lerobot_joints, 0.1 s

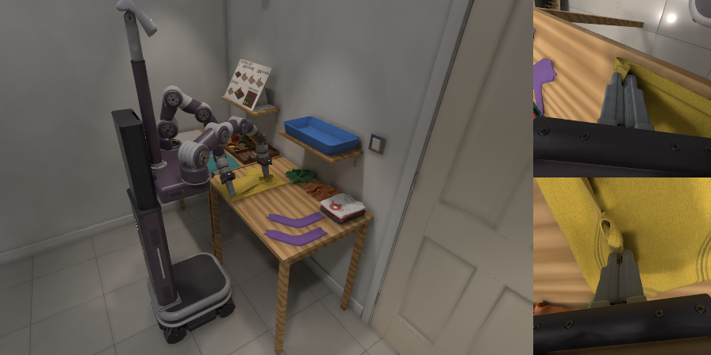R joints -27 75 7 50 -14 49 35, 562 22 57, 9 -16 -98, -1 99 -16, 4. L joints -17 17 93 62 98 40 -77, 305 -32 34, 0 -66 -75, -2 75 -66, 5. Torso joints 738. Base. Camera -292 -1295 951, 47 72 -50, 84 -54 2
{"right_j1.pos": -27.0, "right_j2.pos": 74.7, "right_j3.pos": 7.2, "right_j4.pos": 49.7, "right_j5.pos": -13.8, "right_j6.pos": 48.8, "right_j7.pos": 35.2, "right_grip.pos": 5, "left_j1.pos": -17.0, "left_j2.pos": 16.9, "left_j3.pos": 93.3, "left_j4.pos": 62.0, "left_j5.pos": 98.1, "left_j6.pos": 39.6, "left_j7.pos": -77.4, "left_grip.pos": 5, "t1.pos": 738.4, "forward.pos": 0.0, "left.pos": 0.0, "turn_left.pos": 0.0}

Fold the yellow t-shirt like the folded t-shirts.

{"right_j1.pos": -27.9, "right_j2.pos": 79.3, "right_j3.pos": 6.2, "right_j4.pos": 45.8, "right_j5.pos": -13.7, "right_j6.pos": 49.0, "right_j7.pos": 36.0, "right_grip.pos": 6, "left_j1.pos": -15.1, "left_j2.pos": 20.4, "left_j3.pos": 93.1, "left_j4.pos": 60.2, "left_j5.pos": 98.6, "left_j6.pos": 42.3, "left_j7.pos": -80.3, "left_grip.pos": 7, "t1.pos": 737.8, "forward.pos": -0.1, "left.pos": 0.0, "turn_left.pos": 0.0}
